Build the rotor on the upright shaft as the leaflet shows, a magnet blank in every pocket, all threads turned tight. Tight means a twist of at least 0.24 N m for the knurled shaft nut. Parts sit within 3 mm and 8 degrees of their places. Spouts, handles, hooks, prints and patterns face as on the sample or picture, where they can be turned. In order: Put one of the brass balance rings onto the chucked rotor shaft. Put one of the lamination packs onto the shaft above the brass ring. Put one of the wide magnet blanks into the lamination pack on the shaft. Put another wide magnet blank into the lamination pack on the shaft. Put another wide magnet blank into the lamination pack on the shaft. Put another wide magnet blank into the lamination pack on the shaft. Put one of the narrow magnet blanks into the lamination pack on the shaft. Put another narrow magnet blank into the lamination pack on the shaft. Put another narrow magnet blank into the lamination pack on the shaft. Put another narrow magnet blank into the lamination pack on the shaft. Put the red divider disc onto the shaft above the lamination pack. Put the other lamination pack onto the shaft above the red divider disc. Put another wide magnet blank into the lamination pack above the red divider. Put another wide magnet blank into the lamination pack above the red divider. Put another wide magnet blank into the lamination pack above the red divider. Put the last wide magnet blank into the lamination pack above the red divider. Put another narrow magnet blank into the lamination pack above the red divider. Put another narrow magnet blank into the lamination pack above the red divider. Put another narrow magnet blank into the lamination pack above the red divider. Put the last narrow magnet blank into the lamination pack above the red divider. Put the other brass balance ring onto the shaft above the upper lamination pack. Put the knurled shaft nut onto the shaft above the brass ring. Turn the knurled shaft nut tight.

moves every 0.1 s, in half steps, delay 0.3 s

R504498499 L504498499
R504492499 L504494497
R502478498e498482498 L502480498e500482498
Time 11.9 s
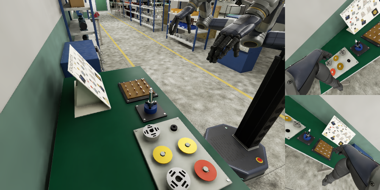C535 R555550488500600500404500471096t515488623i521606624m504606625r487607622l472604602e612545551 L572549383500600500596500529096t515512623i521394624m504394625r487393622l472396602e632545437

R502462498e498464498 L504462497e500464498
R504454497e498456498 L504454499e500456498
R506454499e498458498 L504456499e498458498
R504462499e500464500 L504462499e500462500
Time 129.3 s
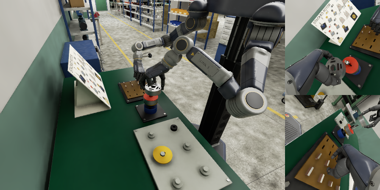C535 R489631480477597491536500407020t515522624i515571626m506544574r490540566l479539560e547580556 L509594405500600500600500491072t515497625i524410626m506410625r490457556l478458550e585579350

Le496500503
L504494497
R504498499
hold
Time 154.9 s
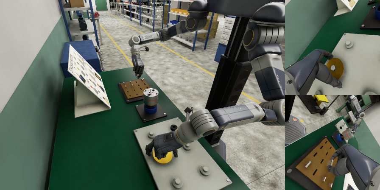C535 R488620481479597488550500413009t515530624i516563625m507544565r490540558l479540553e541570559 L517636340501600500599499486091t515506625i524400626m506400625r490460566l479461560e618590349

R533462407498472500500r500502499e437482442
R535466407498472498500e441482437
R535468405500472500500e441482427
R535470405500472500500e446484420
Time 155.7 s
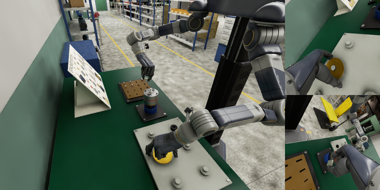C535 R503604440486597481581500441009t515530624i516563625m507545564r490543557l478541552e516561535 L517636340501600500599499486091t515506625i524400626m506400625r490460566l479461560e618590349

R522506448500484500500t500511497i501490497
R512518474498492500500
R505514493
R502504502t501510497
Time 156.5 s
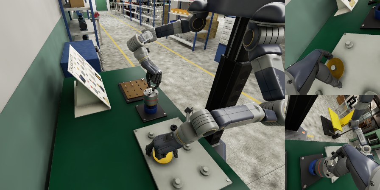C535 R510604419490597478591500459009t515530624i515563625m507545563r490543556l478541551e508559511 L517636340501600500599499486091t515506625i524400626m506400625r490460566l479461560e618590349

hold
R501500504
Rt501511497i502489497l500501500
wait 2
R502498502
hold
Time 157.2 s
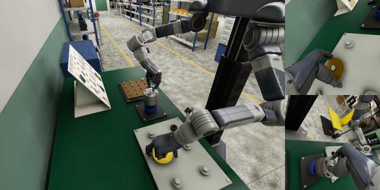C535 R510604419490597478591500459009t515530624i515563625m507545563r490543556l478542551e508559511 L517636340501600500599499486091t515506625i524400626m506400625r490460566l479461560e618590349

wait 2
R502500502
R502504502
R502506502
R500506502
R500506502
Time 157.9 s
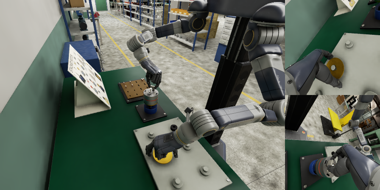C535 R510604419490597478591500459009t515530624i516563625m507545563r490543556l478542551e508559511 L517636340501600500599499486091t515506625i524400626m506400625r490460566l479461560e618590349

hold
hold
hold
R502502502
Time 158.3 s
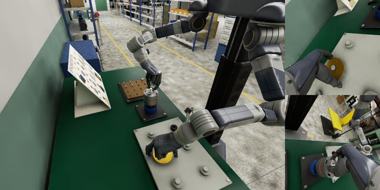C535 R510605419490597478591500459009t515530624i516563625m507545563r490543556l478542551e509560511 L517636340501600500599499486091t515506625i524400626m506400625r490460566l479461560e618590349

R502504502t501508498i501492498
R503504504t500503499i500497499
R503502504t500499500i500501500
Rt500498500i500502500
Rt500497500i500503500
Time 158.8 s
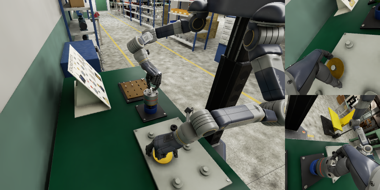C535 R510606419490597478591500459009t515530624i516563625m507545563r490543556l478542551e509561511 L517636340501600500599499486091t515506625i524400626m506400625r490460566l479461560e618590349

Rt500496500i500504500
Rt500496500i500506500m500499505r500500503l501498502
R500500502t500497500i500506500m499500506r500499504l501497504
Rt500498500m499500506r500498507l500499504
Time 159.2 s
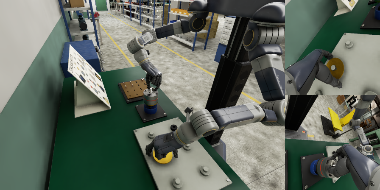C535 R510606419490597478591500459013t515527624i515565625m507545563r490543556l478542551e509561511 L517636340501600500599499486091t515506625i524400626m506400625r490460566l479461560e618590349

Ri499503500m500500506l500499502
Rm500499504r500501503l500500502
R502498502m500500503r500500502
R501494504t501504500i501497500r500499502l501500504
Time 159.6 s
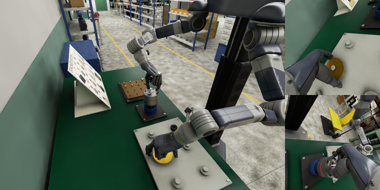C535 R510606419490597478591500459019t515524624i515572625m506544569r490541561l478540555e509561511 L517636340501600500599499486091t515506625i524400626m506400625r490460566l479461560e618590349

R499482518500504500500t501508499i501492499m500500498r500499500l501500501
R494472539500510500500t501512498i502487498m500500497r500500497l501501498e503486540
R489482569500518500500t500496501i500501501m500500501r500500501l500500501e514496573
R486502596500524500500t499492501l500500502e530512596
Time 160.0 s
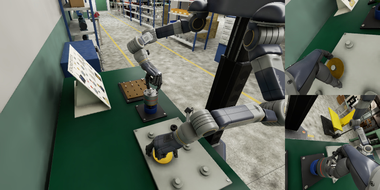C535 R510606419490597478591500459019t515524624i515573625m506544573r490541565l478539557e509561511 L517636340501600500599499486091t515506625i524400626m506400625r490460566l479461560e618590349

R484516608500528500500i499506501e546522608
R484522608500530500500m500500501l500499501e556520602
R483526604500528500500e562520593
R483526602500528500500e567518584
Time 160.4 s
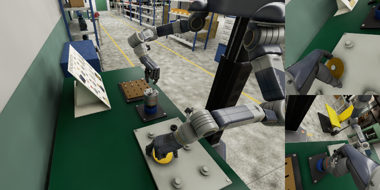C535 R508603430488597479587500450012t516528624i516567625m506543573r490540564l479540558e512561526 L517636340501600500599499486091t515506625i524400626m506400625r490460566l479461560e618590349

R483528604500528500500e571518573
R483532604502528500500e576518566
R483536602502528500500e576516556
R484538600502528500500e577516548
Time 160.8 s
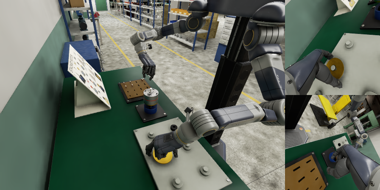C535 R503609456483597482572500430019t515523624i515571625m506543574r490540566l479539559e526565548 L517636340501600500599499486091t515506625i524400626m506400625r490460566l479461560e618590349

R484540598500528500500e575518538
R485544594500528500500e570516529
R487548579502524500500
R490546559502520500500
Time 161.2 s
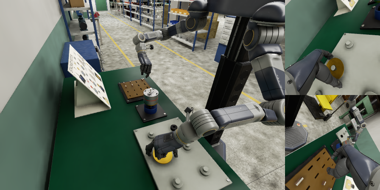C535 R499616478480597486555500417019t515523624i515571625m506543574r490540566l479539559e544569561 L517636340501600500599499486091t515506625i524400626m506400625r490460566l479461560e618590349

R495538533500514500500
R498528514500508500500
R501516504
hold
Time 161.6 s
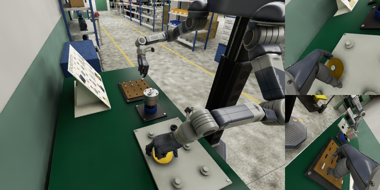C535 R496627495478597490539500408019t515523624i515571625m506543574r490540566l479539559e557573565 L517636340501600500599499486091t515506625i524400626m506400625r490460566l479461560e618590349

hold
hold
hold
hold
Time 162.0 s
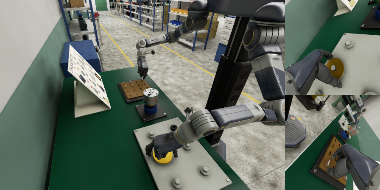C535 R495631497478597491536500407019t515523624i515571625m506543574r490540566l479539559e559575565 L517636340501600500599499486091t515506625i524400626m506400625r490460566l479461560e617590349

R502498498
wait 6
R504514501
R504526501t500504500i499496500
R502526500t500505500i499495500
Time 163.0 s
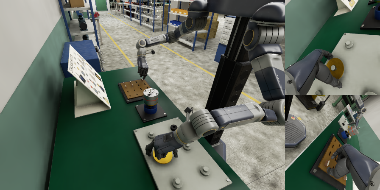C535 R495631497478597491536500407019t515523624i515571625m506543574r490540566l479539559e559575565 L517636340501600500599499486091t515506625i524400626m506400625r490460566l479461560e618590349

R502516500i500495500
R502508500t500504500i500495500
Rt500501500i500497499
Rt500506499i501492498m500500499r500500499l500501499
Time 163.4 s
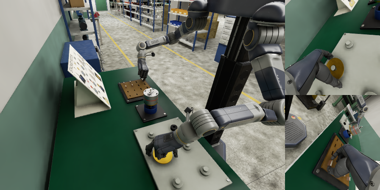C535 R496635497478597491536500407014t515527624i515567626m506543574r490540566l479539559e559577564 L517636340501600500599499486091t515506625i524400626m506400625r490460566l479461560e617590349

Rt501512497i502487496m500500497r500500497l501500497
Rt501513496l501501497
R502496502t501508498i501494498m500500497r500500497
R502486502t501505499i501495499m500500497r500500497l500500498e495488505
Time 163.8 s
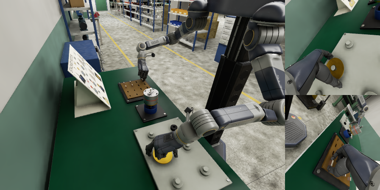C535 R496636497478597491536500407010t515529624i515563625m506543573r490540565l478539559e559578563 L517636340501600500599499486091t515506625i524400626m506400625r490460566l479461560e618590349

R502472500m500500497l500500498
R502454489500496502500m500500497r500500497l500500498
R504440477500490500500m500500497l500501498
R506432452500482500500
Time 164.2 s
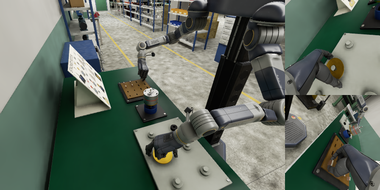C535 R496635497478597491536500407009t515529624i515563625m507544570r490540562l479540556e559577564 L517636340501600500599499486091t515506625i524400626m506400625r490460566l479461560e617590349

R510432425500478500500m500501498r499501499l500501499e433468489
R511436411500476500500e421468477
R511440407500476500500e419472465
R512444405500476500500m500500499r500501499l500500499e417474455
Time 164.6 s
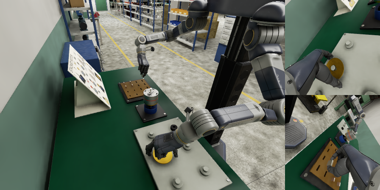C535 R496621489478597489545500411010t515529624i516563625m507544566r490540559l479541553e554572564 L517636340501600500599499486091t515506625i524400626m506400625r490460566l479461560e617590349

R514448402500476500500e418476447
R514452402498476500500e420476436
R514456400498476500500e423474426
R511460399500476500500e427476417
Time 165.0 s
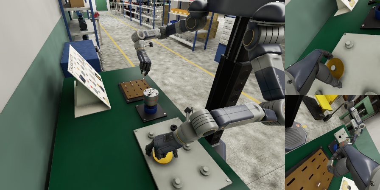C535 R499609469481597486560500420010t515529624i516563625m507545565r490542558l478541552e537566557 L517636340501600500599499486091t515506625i524400626m506400625r490460566l479461560e617590349

R513462396500476500500e434476410
R513466396498476500500e441474402
R513470396498476500500e450476397
R513480394498476500500t501507498i501493498r500501499e461482391
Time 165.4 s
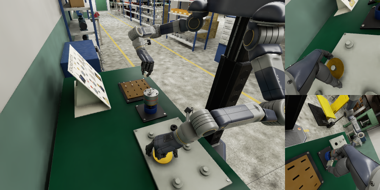C535 R501599446484597483574500433010t515529624i516563625m507545564r490542558l478541552e520560542 L517636340501600500599499486091t515506625i524400626m506400625r490460566l479461560e618590349

R515492394498476500500t501506499i500495499m500500499l500501499e470484383
R513516407498478502500t501507498i501493498
R512536425498480502500t501509498i501491498
R507544456500486500500t501510497i502490497r500500499
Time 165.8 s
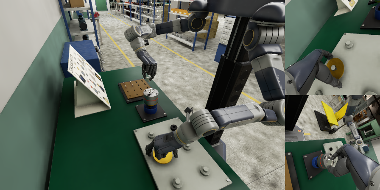C535 R504594423488597480585500447010t515529624i516563625m507545564r490542557l478541552e509555519 L517636340501600500599499486091t515506625i524400626m506400625r490460566l479461560e618590349

R504540485500492500500t501512497i502488496
R500524502t501509498i501490497m500501499
Rt500505499i500495499
Rm500500501
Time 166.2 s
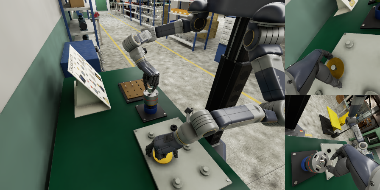C535 R506602408490597479591500459009t516530624i516563625m507545563r490543556l478542551e507556500 L517636339501600500599499486091t515506625i524400626m506400625r490460566l479461560e618590349

Rr500500501l501500501
Rt501504499i501495499l501499501
Ri501496499m500499502r500500502l501499502
Rt500503499
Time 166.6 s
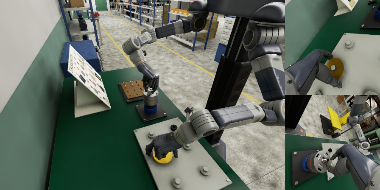C535 R506604409490597478591500459010t515529624i515563625m507545563r490543556l478542551e507558500 L517636340501600500599499486091t515506625i524400626m506400625r490460566l479461560e618590349

Rm500500502r500499501
Rt500504499r500499501
Rt500506499i500495499
Rr500500499
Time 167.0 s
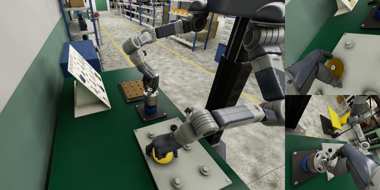C535 R506604409490597478591500459010t516529624i516563626m507544565r490542558l479541553e507558500 L517636340501600500599499486091t515506625i524400626m506400625r490460566l479461560e618590349

Rt500507498i500493498m500500499r500501499
Rt500506499i501492498l500500499
Ri501493498
hold
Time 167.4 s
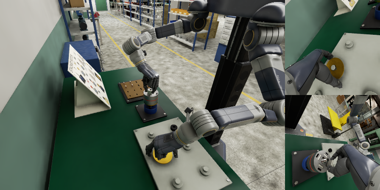C535 R506604409490597478591500459010t515530624i515564626m507544566r490542558l479541553e507558500 L517636340501600500599499486091t515506625i524400626m506400625r490460566l479461560e618590349

Ri501495499m500500501l500500501
Rt501505499i501496499r500499501
Rm500500502l501500502
Rt500504499r500499502
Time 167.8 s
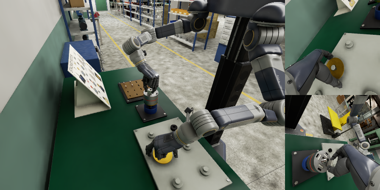C535 R506604409490597478591500459010t515529624i515563625m507544565r490542558l478541552e507558500 L517636340501600500599499486091t515506625i524400626m506400625r490460566l479461560e618590349

R501500504
R501504506498500500500
R501506504
R503506504
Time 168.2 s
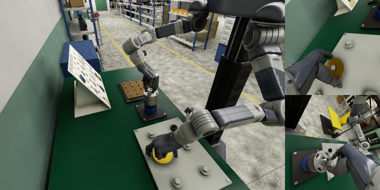C535 R506604409490597478591500459010t515529624i516563626m507544567r490541560l479541554e507558500 L517636340501600500599499486091t515506625i524400626m506400625r490460566l479461560e618590349

R502506502
hold
hold
hold
